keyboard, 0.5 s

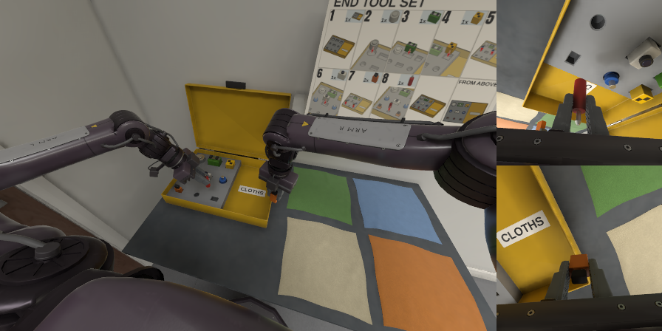R 91 482 336, 0 100 0, 83 0 -56, 25. L -156 464 391, 52 85 10, -19 0 98, 17. Base. Head 22 45. Camera 607, 0 71 70, 100 0 0

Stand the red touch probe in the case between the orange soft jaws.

R> a1 r1 x8 L> a1 x7 B 4 64 14.4
